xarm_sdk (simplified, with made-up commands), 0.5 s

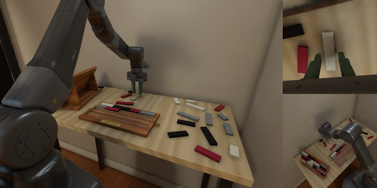R 653 63 38, 0 0 -100, -1 -100 0, 35. Base. Camera -20 -363 342, 80 47 -37, 51 -86 0
arm.set_servo_cartesian([653.3, 63.0, 38.5, -179.9, 0.0, -0.8])
arm.set_gripper_position(271)
base.move(0.0, 0.0, 0.0)

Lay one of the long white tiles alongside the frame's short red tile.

arm.set_servo_cartesian([652.3, 64.5, 18.8, -179.9, 0.0, -0.7])
base.move(0.0, 0.1, 0.0)
